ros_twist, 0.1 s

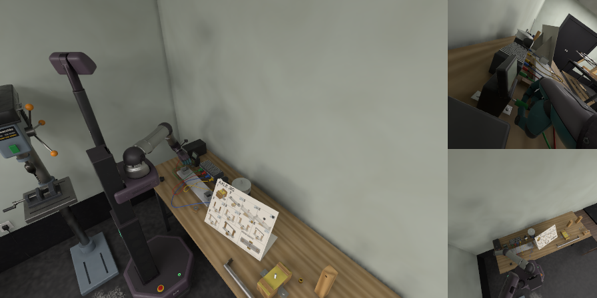R 514 242 29, 17 -26 -95, -5 -96 26, 1, tips 19 35 105, 19 57 108, 7 45 63, -10 43 56, -22 41 51. Base. Camera -173 -1129 1229, 50 65 -57, 78 -62 -3

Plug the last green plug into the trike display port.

twist: {linear: {x: 0.029, y: -0.003, z: -0.012}, angular: {x: 0.00, y: 0.00, z: 0.00}}
gripper: {position: 0.000}
thumb: {thumb_x: 0.000, thumb_y: 0.000, thumb_z: 0.000}
index: {index_x: 0.000, index_y: 0.000, index_z: 0.000}
middle: {middle_x: 0.000, middle_y: 0.000, middle_z: 0.000}
ring: {ring_x: 0.000, ring_y: 0.000, ring_z: 0.000}
little: {little_x: 0.000, little_y: 0.000, little_z: 0.000}
cmd_vel: {linear: {x: 0.000, y: 0.000}, angular: {z: 0.00}}
